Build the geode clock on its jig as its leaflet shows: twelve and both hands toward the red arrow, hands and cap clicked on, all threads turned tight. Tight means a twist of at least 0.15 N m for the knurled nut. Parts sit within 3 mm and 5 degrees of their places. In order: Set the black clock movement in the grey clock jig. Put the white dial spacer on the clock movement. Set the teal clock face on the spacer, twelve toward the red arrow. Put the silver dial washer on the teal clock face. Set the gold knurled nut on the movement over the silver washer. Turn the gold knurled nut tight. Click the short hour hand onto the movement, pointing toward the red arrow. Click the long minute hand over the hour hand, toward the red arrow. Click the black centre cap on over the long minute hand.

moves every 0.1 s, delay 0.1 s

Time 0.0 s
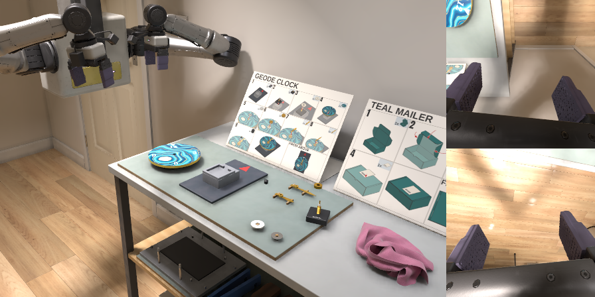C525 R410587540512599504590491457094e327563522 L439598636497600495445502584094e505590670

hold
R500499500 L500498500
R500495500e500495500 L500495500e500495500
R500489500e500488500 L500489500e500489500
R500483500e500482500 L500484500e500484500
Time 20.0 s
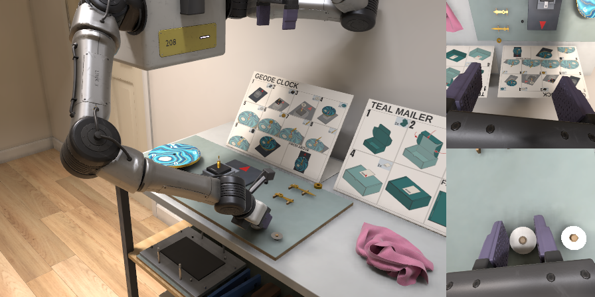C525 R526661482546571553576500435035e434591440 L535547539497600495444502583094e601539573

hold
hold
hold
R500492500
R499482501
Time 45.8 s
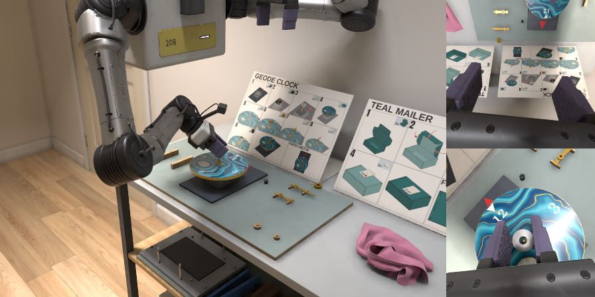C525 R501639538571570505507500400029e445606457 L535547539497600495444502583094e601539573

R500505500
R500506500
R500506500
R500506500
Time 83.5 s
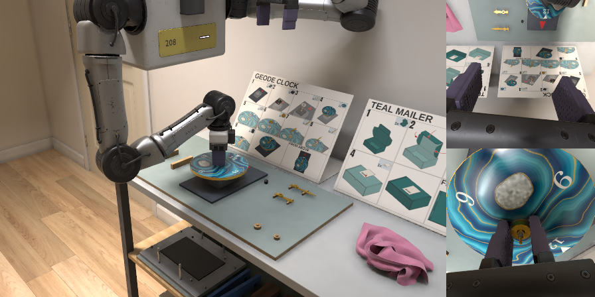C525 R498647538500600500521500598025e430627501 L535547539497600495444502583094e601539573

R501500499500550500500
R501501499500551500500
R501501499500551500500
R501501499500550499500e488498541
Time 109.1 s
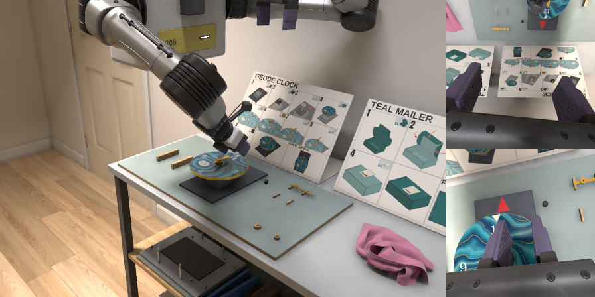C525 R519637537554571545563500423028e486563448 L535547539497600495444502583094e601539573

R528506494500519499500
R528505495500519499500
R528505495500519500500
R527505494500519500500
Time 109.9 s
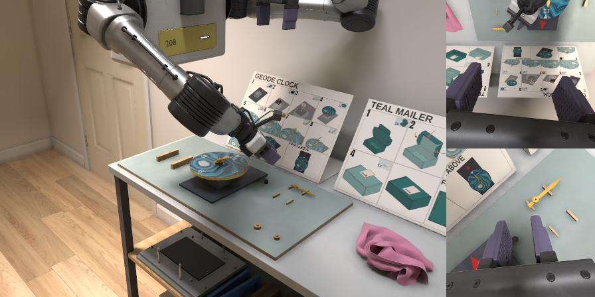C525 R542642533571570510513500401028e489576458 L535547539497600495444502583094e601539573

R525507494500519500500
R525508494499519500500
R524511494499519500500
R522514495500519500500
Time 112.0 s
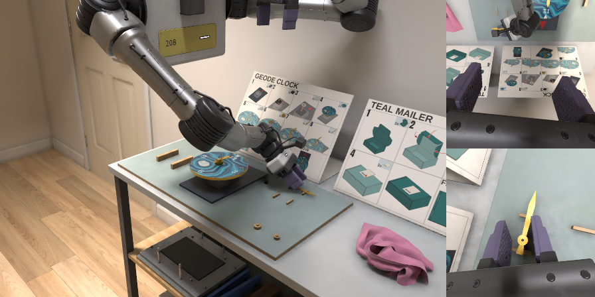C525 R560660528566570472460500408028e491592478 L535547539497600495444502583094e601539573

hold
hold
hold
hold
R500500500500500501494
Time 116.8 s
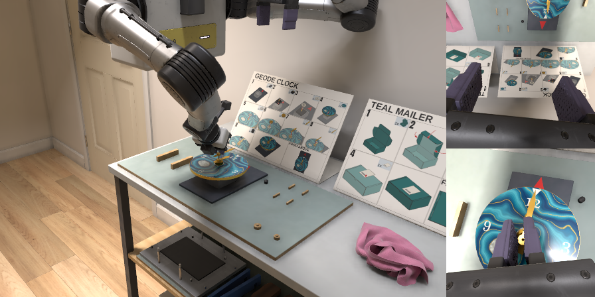C525 R499637541529570565591500459012e486556445 L535547539497600495444502583094e601539573

R500504501
R500506500
R500506499
R500506500
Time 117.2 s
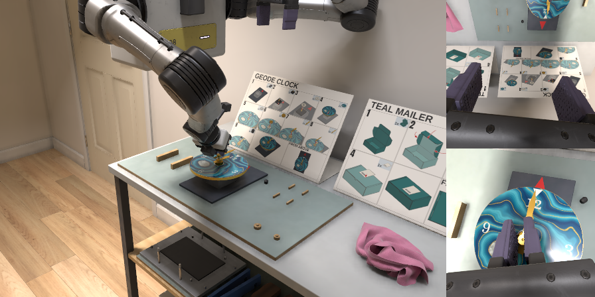C525 R499639541529570565591500459012e485558445 L535547539497600495444502583094e601539573

R500505500
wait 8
R500502500500500500490
R500503500
R500505500
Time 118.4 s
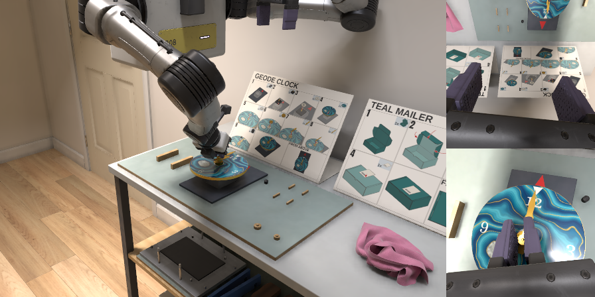C525 R499640541529570565591500459012e485559445 L535547539497600495444502583094e601539573

R500506500
R500507500
hold
hold
hold
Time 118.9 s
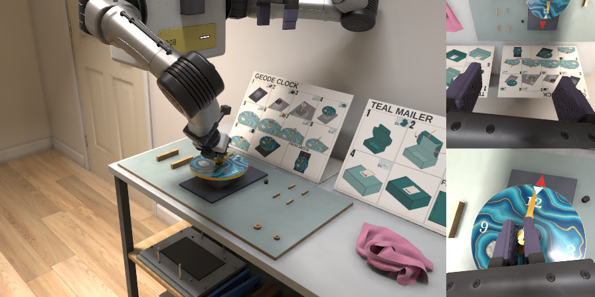C525 R499640541529570566591500459012e485559445 L536547539497600495444502583094e601539573

hold
R500504500
R500502500
R500500500
R500499500
hold
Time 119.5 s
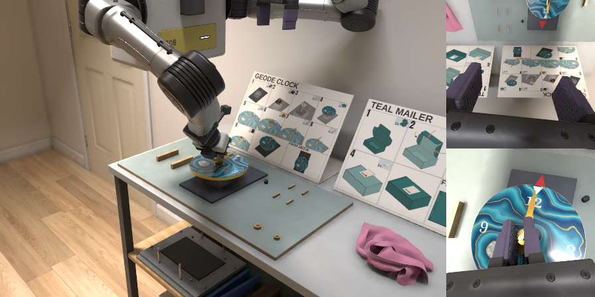C525 R499640541529570565591500459012e485559445 L535547539497600495444502583094e601539573

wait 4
R500499500500500500512
hold
hold
hold
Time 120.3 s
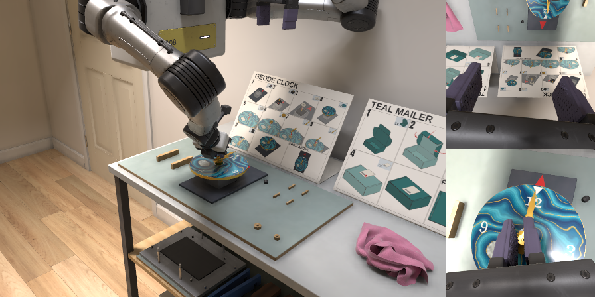C525 R499640541529570565591500459020e485559445 L535547539497600495444502583094e601539573

hold
R500500500
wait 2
R501492500500499500504
R502485500500498500500
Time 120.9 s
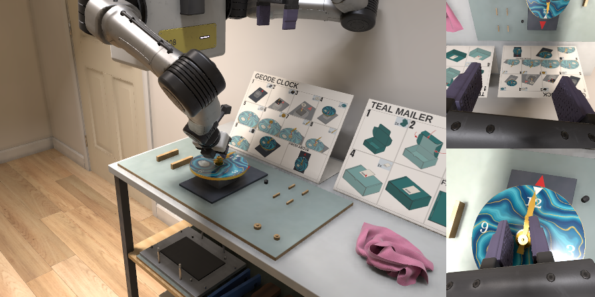C525 R499639541529570565591500459024e486557445 L535547539497600495444502583094e601539573

R509484500500497500500
R517487501500495500500
R527494502500493500500
R535502502500491500500
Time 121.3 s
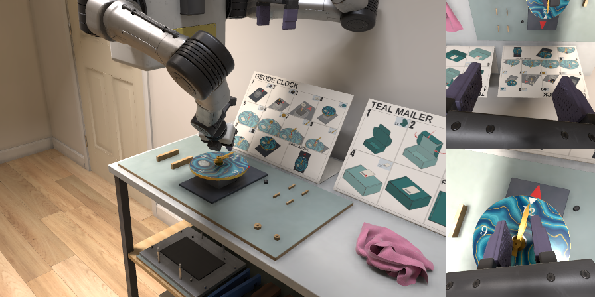C525 R506634541524570567594500466028e492548448 L535547539497600495444502583094e601539573

R542509502500489500500
R546514502500488500500
R545521502500488500500
R541526502499488500500
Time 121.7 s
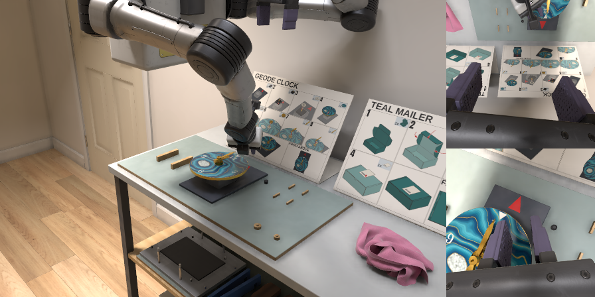C525 R525640542512570570598500482028e500547457 L536547539497600495444502583094e601539573

R532531501499489500500
R522532501500491500500
R510527500500494499500
R503518500499496499500
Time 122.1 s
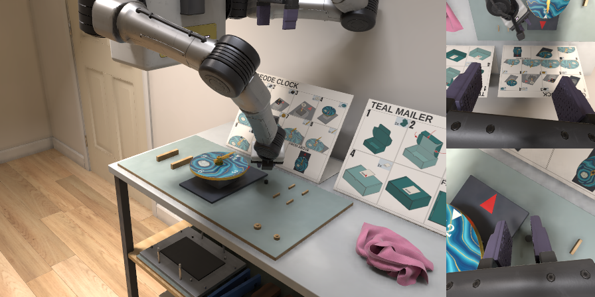C525 R535652543503570571600500496028e503558466 L535547539497600495444502583094e601539573

R501509500
R501503500
R500501500500500500500
hold
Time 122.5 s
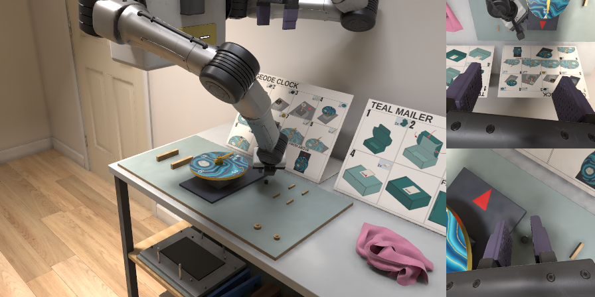C525 R535654543502571571600500498028e504560467 L535547539497600495444502583094e601539573

hold
hold
R500508499
R501516499
R500518499
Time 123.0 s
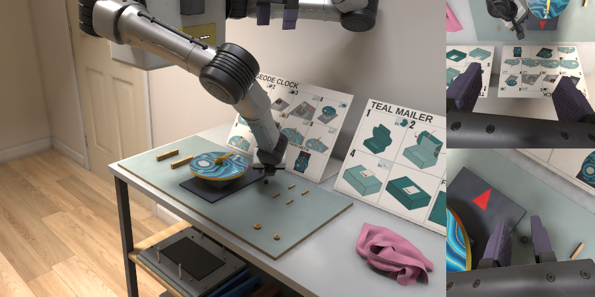C525 R535657543502571571600500498028e503563468 L536547539497600495444502583094e601539573

R500515500e494518502
R500509500
R500504500
hold
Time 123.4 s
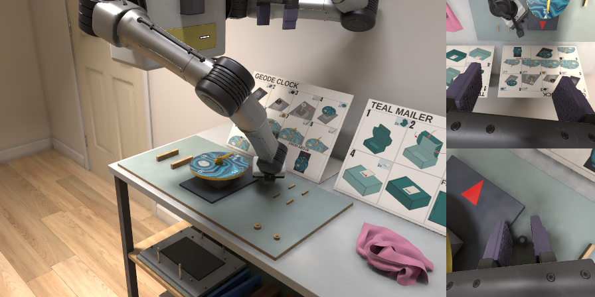C525 R535662543501571571600500498028e501568468 L535547539497600495444502583094e601539573

R501500500500500500494
R500500500
hold
hold
hold
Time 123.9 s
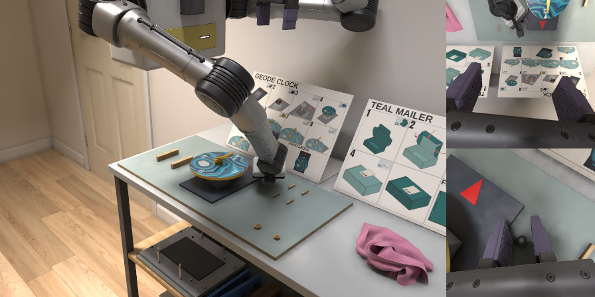C525 R535662543502571571600500498022e501568468 L535547539497600495444502583094e601539573

R500500500500500500494
hold
R500500500500500500494
hold
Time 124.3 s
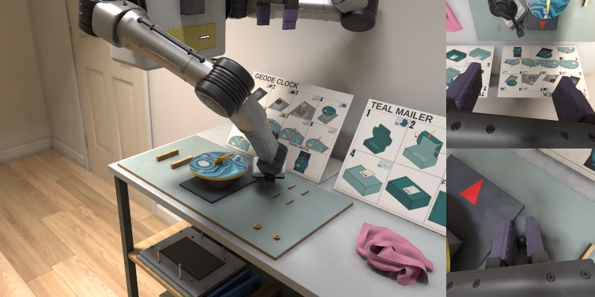C525 R535662543502571571600500498012e501568468 L535547539497600495444502583094e601539573

R500500500500500500496
hold
R500500500500500500496
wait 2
R500491500500502500500
R499481500500504500500
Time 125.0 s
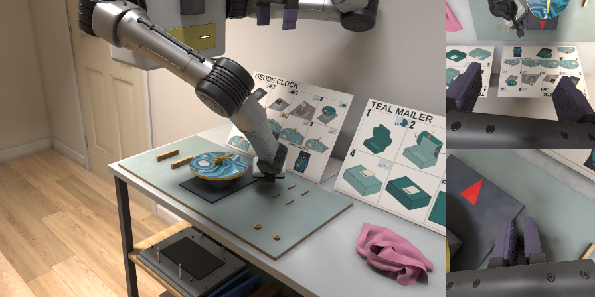C525 R535661543502571571600500497012e501567468 L535547539497600495444502583094e601539573

R497468499500509500500
R493459499500514500500
R484457497500517500500
R475461496501518500500
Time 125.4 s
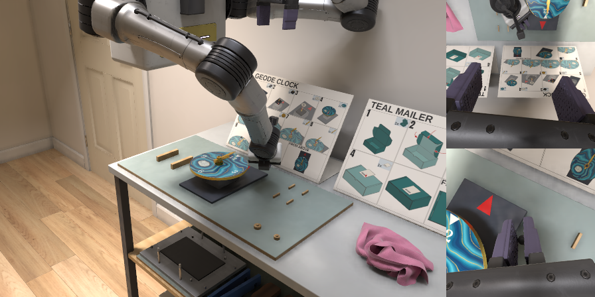C525 R532645542515571569598499479012e501552460 L536547539497600495444502583094e601539573

R464470496501518500500
R457479496500519501500
R453487495500519501500e476509476
R453492494500518500500e471521475
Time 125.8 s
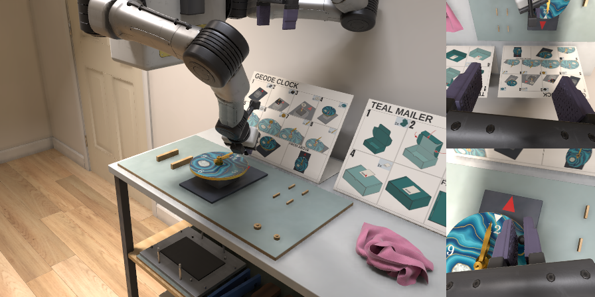C525 R515635540533571562588500452012e494548450 L536547539497600495444502583094e601539573

R457496495501516500500e469528478
R465499496501513500500e466533482
R478504497500509500500e469531486
R488507498500506500500e477525492
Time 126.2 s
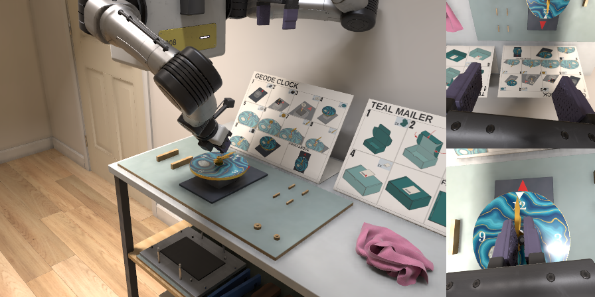C525 R500635538545571555577500436012e480560442 L535547539497600495444502583094e601539573

R496506500e486516496
R499503500500501500500e491509497
Re495504499
hold
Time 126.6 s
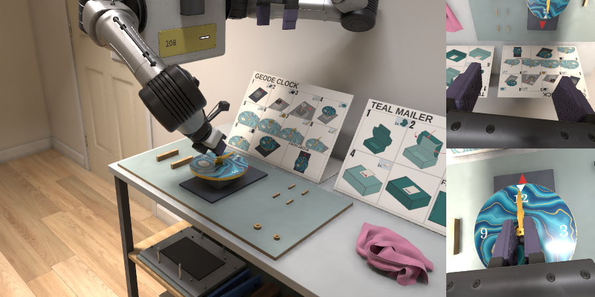C525 R499636537546571553575500434012e476565441 L535547539497600495444502583094e601539573

hold
hold
R500500501
R501500503e500504502
R502500505e500506503
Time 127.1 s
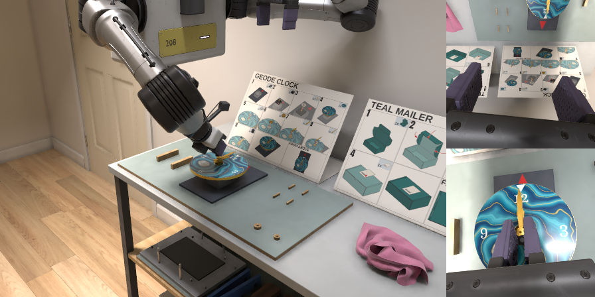C525 R499636538546571553575500434012e476566441 L535547539497600495444502583094e601539573

R502501506e499507502
R503501506e499507503
R502501504e498507502
R501503502e496507501
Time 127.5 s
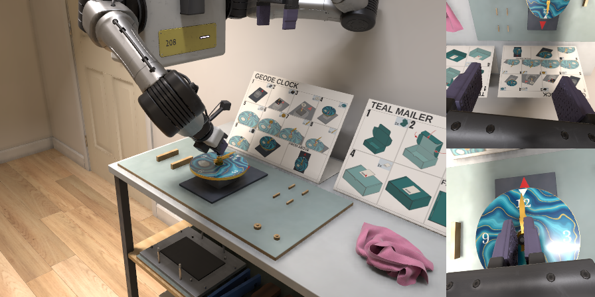C525 R500637540546571553575500434012e475568442 L535547539497600495444502583094e601539573

R500505500e495507500
R500506500e494507500
Re496505500
hold
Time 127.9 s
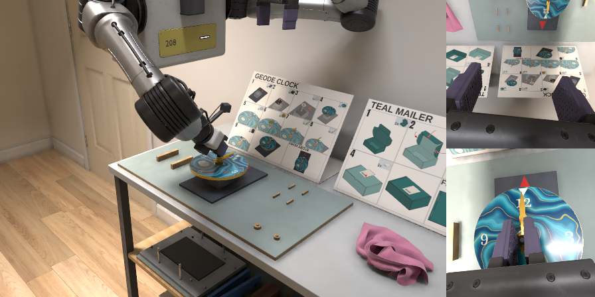C525 R500639540546571553575500434012e473571442 L535547539497600495444502583094e601539573

hold
hold
R500502500499500500490e498503500
R500503500e493507499
R500504500500500500500e491508499
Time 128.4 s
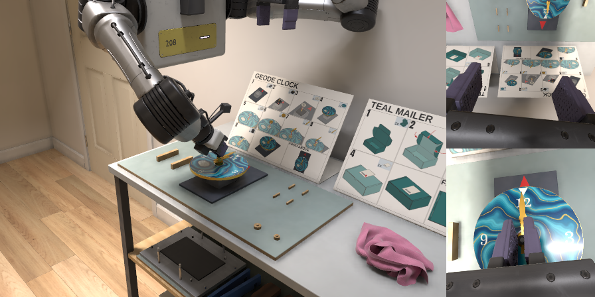C525 R500639540546571553575500434012e472572442 L535547539497600495444502583094e601539573

R500505500e492507499
Re495506500
R501505500
hold
